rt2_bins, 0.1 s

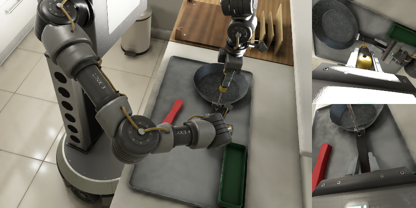R 534 -68 39, -14 72 -68, 98 20 0, 27. L 519 3 205, 1 -1 -100, 30 -95 1, 33. Base. Camera 588 -800 941, -24 61 -76, 90 43 6

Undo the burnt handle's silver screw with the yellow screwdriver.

0 128 128 128 128 128 128 255 128 128 128 128 128 173 202 128 128 128
